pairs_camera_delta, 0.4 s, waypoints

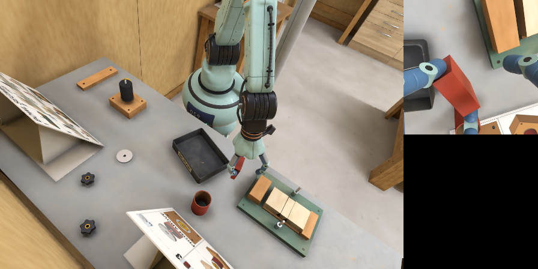R 136 102 748, -1 69 72, 9 72 -69, 67, tips 0 -38 147, 41 24 146, -34 19 147. Base. Camera 1609, 16 -61 -77

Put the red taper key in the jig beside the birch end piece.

position x=+120 y=+59 z=-14 rotation rx=-2.2 ry=+9.0 rz=+7.4 grip=-15 thumb thumb_x=+0 thumb_y=+8 thumb_z=-1 index index_x=+1 index_y=+1 index_z=+0 middle middle_x=+9 middle_y=-11 middle_z=-3 | base forward=+0 left=+0 turn_left=+0.0
